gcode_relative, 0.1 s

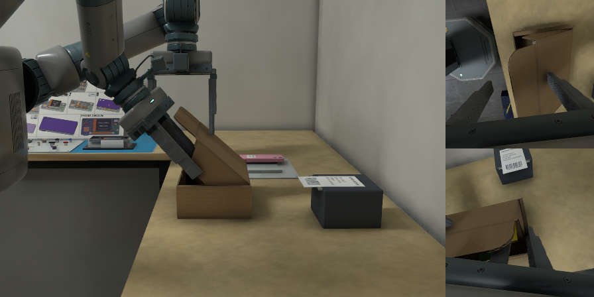R 527 -53 102, 65 4 -76, -22 -94 -24, 26. L 487 66 155, 1 -14 -99, 100 6 0, 112. Base. Camera 619 -1018 335, -4 98 -20, 100 4 0

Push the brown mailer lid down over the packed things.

T1 G91 G1 X-8.3 Y-2.3 Z2.4 A-3.0 B1.8 C4.9 S26.2
T2 G91 G1 X0.0 Y0.0 Z0.0 A0.0 B0.0 C0.0 S112.3
